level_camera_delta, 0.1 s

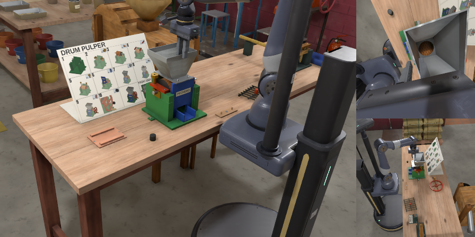R 46 496 1328, -1 100 0, -66 -1 75, 20. Base. Camera 775, 3 51 86, 100 -6 0

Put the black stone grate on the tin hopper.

R501475501500500500520 B500500500
